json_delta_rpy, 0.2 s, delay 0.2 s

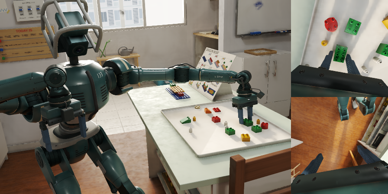R 343 -237 182, 0 0 -100, 0 100 0, 110. L 538 574 21, 12 -4 -99, -37 -93 0, 41. Base. Camera 1091 -579 558, -70 65 -31, 69 72 -7

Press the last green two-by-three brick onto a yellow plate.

{"left": {"position": {"x": 0.1, "y": -0.4, "z": 0.1}, "grip": 0.01}}
